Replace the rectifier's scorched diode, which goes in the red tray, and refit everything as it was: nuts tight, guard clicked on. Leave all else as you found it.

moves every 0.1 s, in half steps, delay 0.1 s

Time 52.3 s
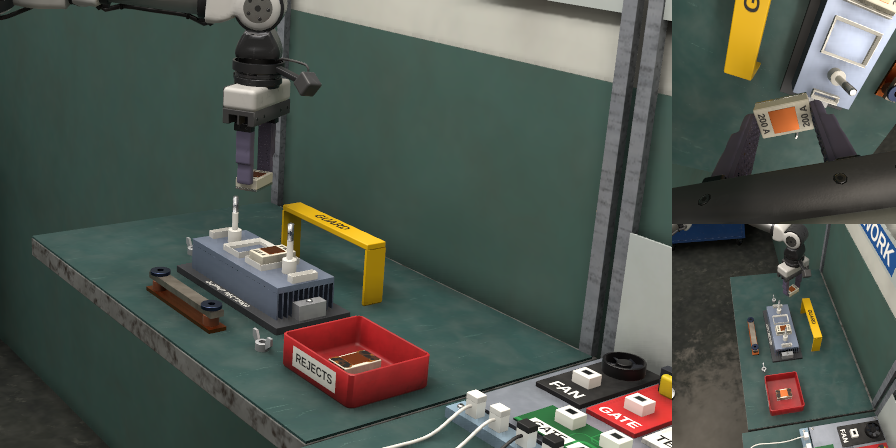C518 R479602624501600500458501409049e388539620

R501488442499540502500
R501492446500540500500
R502500454500542500500
R502508458500540500500
R501522460498530499500
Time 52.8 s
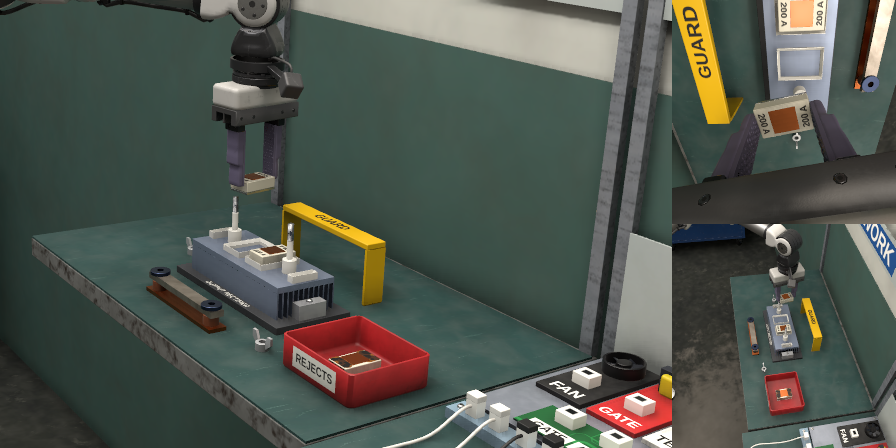C518 R479599610500600501429501430049e389537619

R500538462498518499500
R500562470
R501576480500504500500
R500556491
R499524497
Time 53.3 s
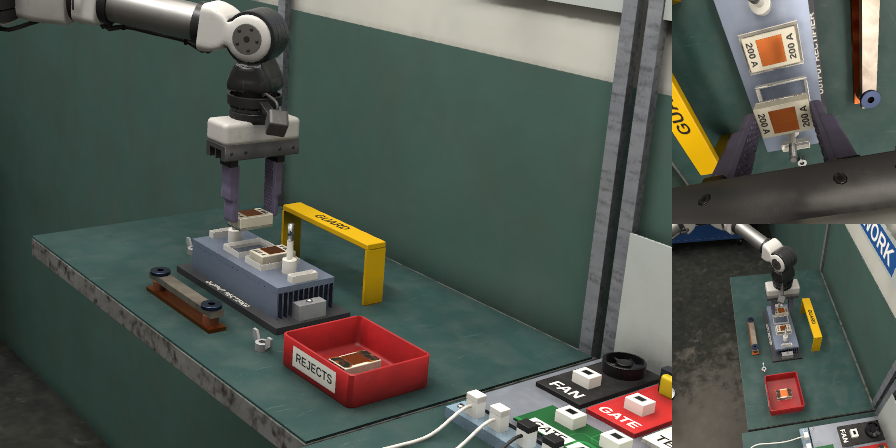C518 R479611602501600500419501441049e391543620

R500500500
hold
hold
hold
R500504500
R502510501
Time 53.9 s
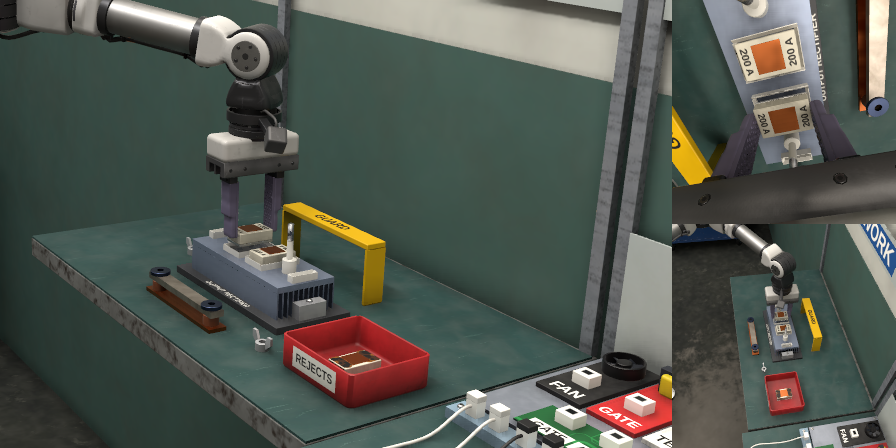C518 R479614601501600500419501442049e391544620

R502516501
R500516500
R498514499
R500512500
hold
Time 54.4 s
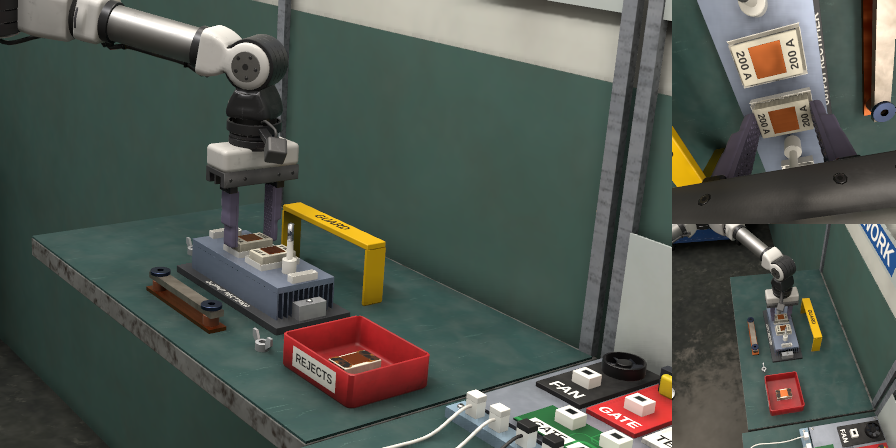C518 R479617601501600500419501442049e391546620

hold
R499504502500500500513
R499500502
hold
R500500500
hold
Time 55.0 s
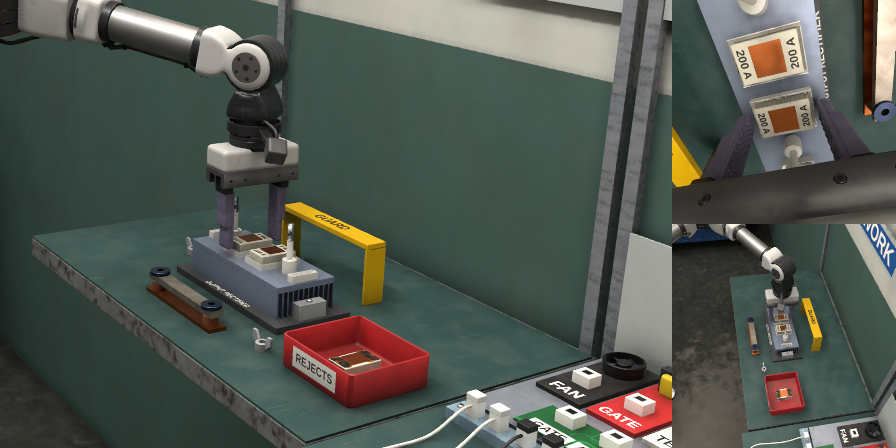C518 R479617601501600500419501442062e392546620

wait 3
R493480492
R482462479
R462468455
R444490435
R433510422499500502500
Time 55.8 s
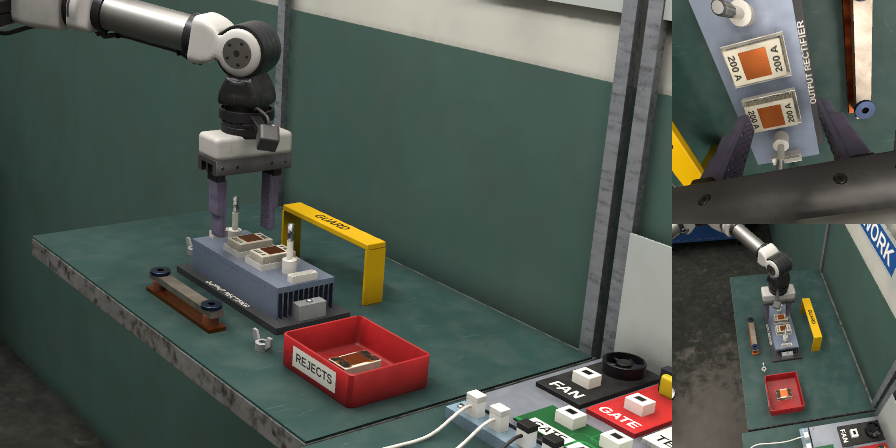C518 R476612597501600501419501442062e389542620

R433516422
R447526436
R463534458
R482528479
hold
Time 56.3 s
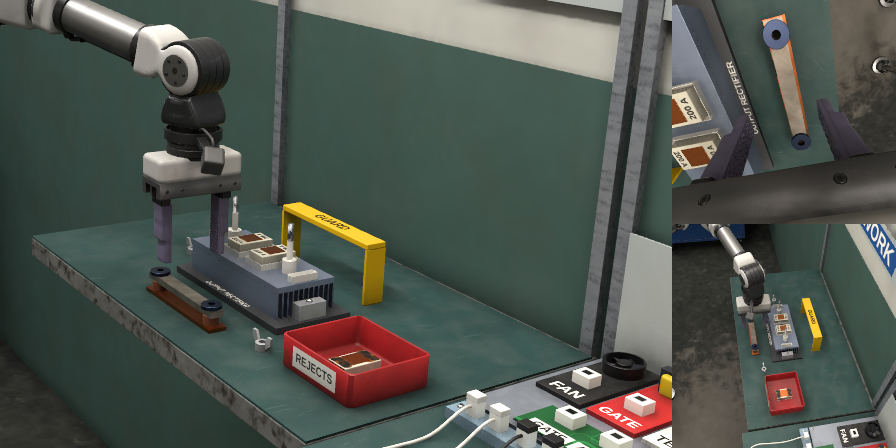C518 R462617581500600500419500442062e383541621

hold
hold
R502536501500500500480
R500568500
R500576500
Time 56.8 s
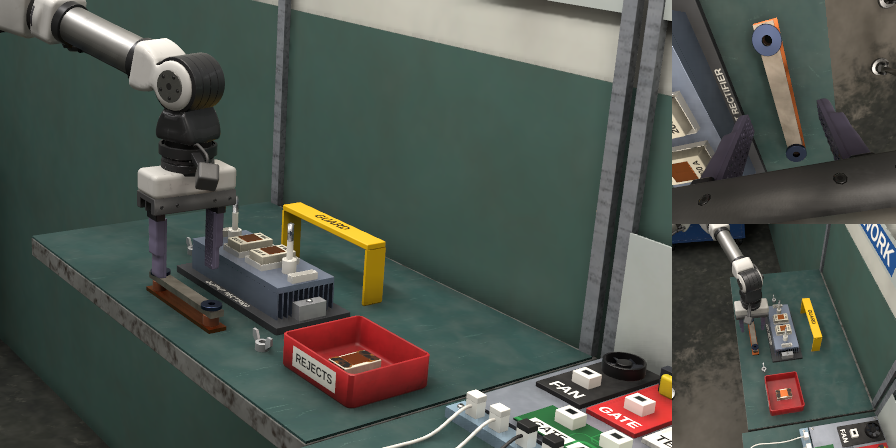C518 R461623580500600500419500442062e383543622

R500556500
R500532500
hold
hold
hold
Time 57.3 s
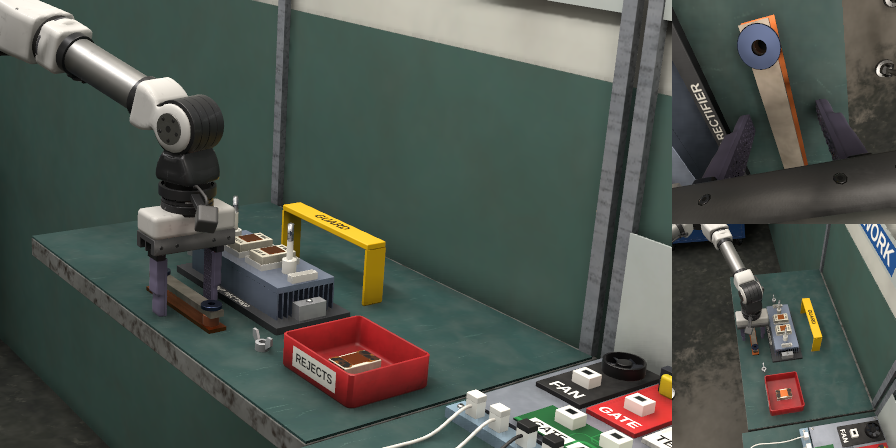C518 R461633580500600500419500442052e386549622

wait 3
R500500500500500500460
R500500500500500500460
R500500500500500500460
hold
hold
R500500500500500500470
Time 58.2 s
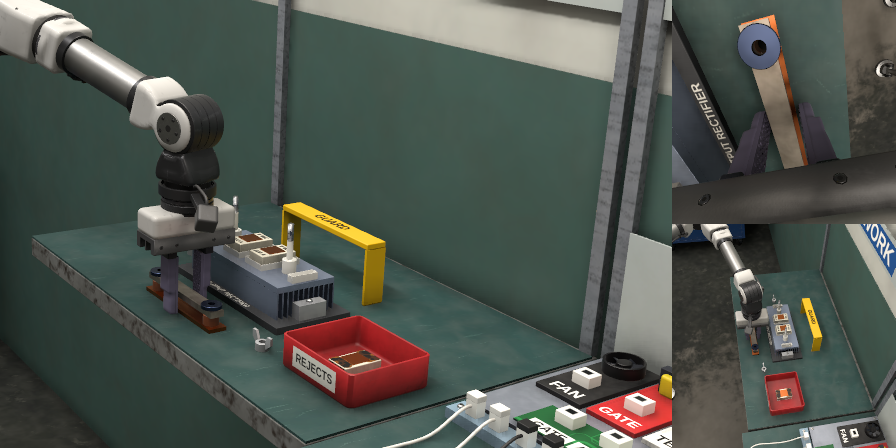C518 R461633580500600500419500442024e386549622

hold
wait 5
R502480501
R506458505
R518434514
R531424523
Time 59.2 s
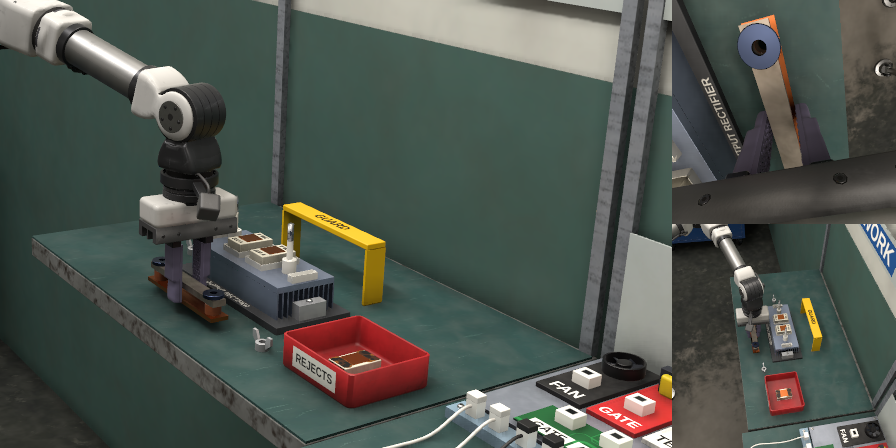C518 R462628580500600500419500442023e385547622

R542422531
R548426534
R549430535
R549432537
R549434537
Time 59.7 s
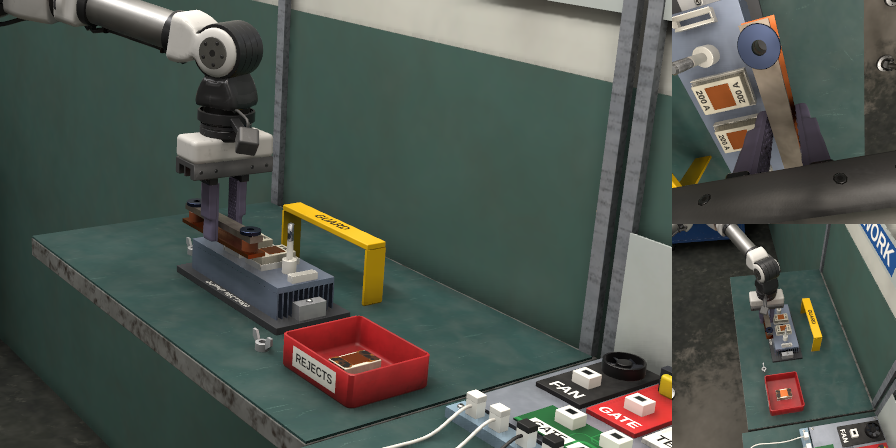C518 R473610588500600500419500442023e388540620

R546438533
R540454528
R530476520
R519506515
R510524507
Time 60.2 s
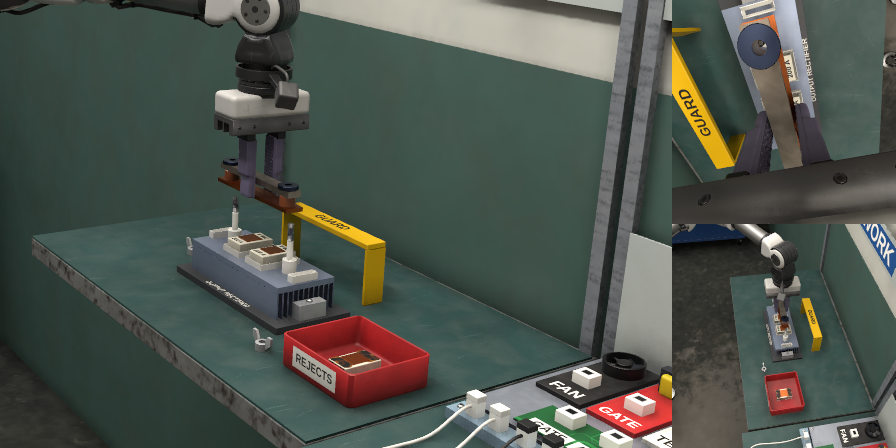C518 R482599595500600500419500442023e394536617

R503522504
hold
hold
hold
R500502500
R500506500
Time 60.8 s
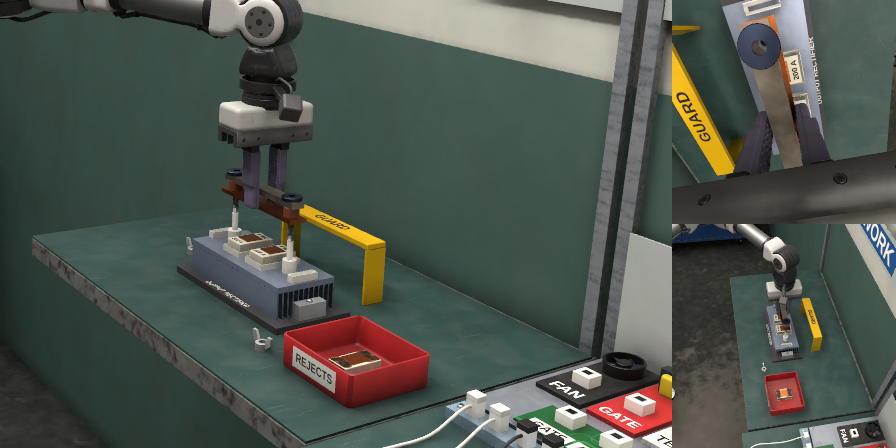C518 R483603596500600500419500442023e395538617

R500510500
R500510500
hold
R498502499
hold
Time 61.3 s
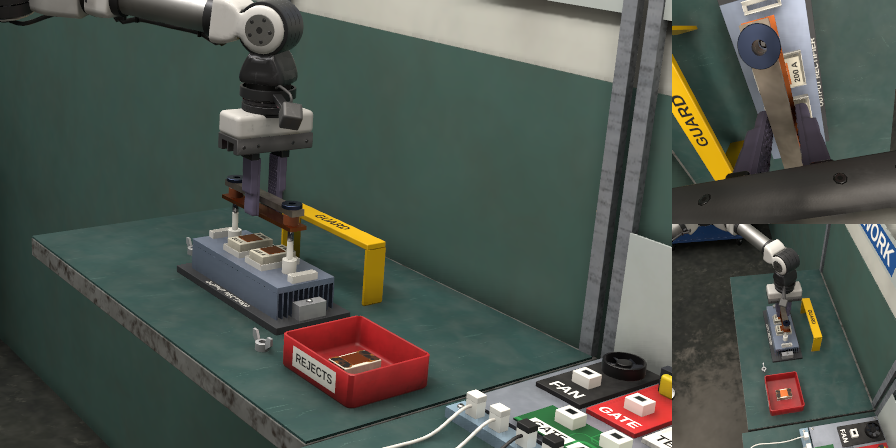C518 R483605596500600500419500442023e396540617

hold
hold
R500512500
R500528500
R500538500
R500538500
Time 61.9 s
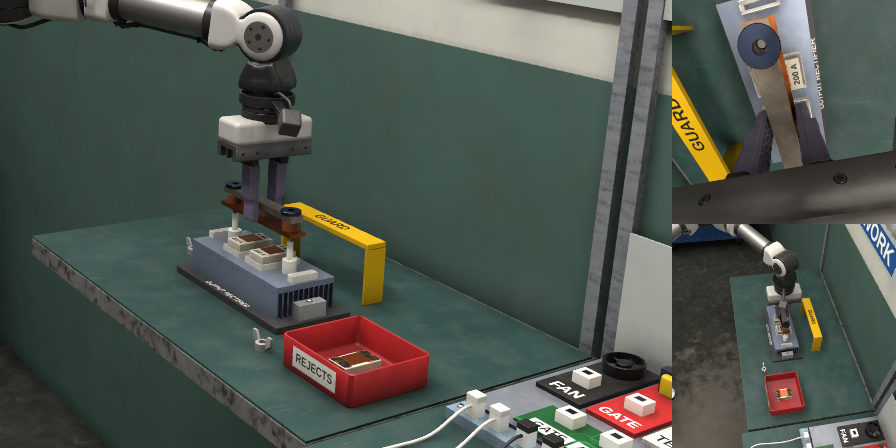C518 R483608596500600500419500442023e396541618

R500534500
R500526500
R500512500
hold
hold
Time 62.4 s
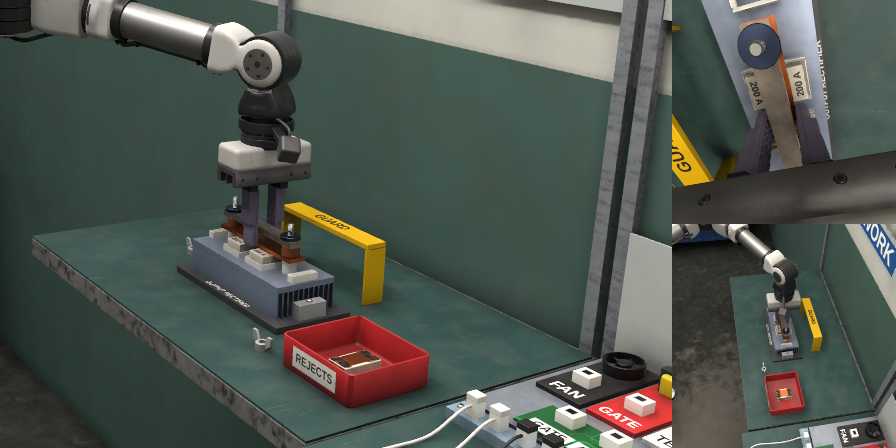C518 R483615596500600500419500442023e396544618

R500504500500500500519
R500500500
hold
hold
hold
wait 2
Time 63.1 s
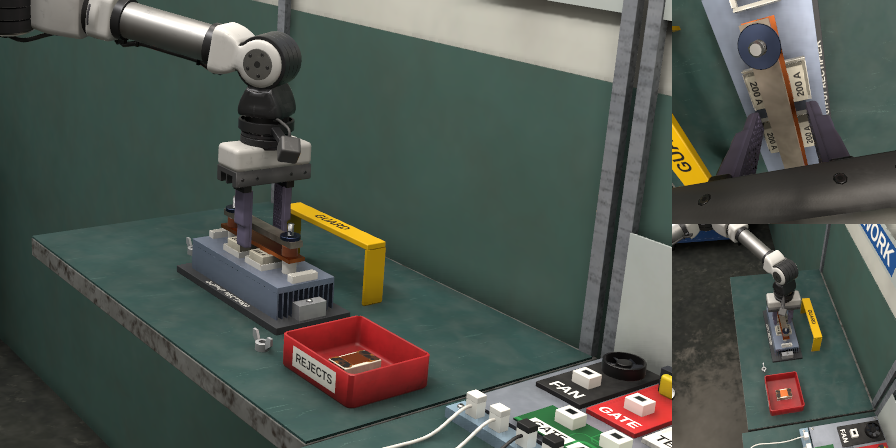C518 R483615596500600500419500442042e396544618

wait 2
R500464496
R500430487
R503418461
R506438433
R509474405
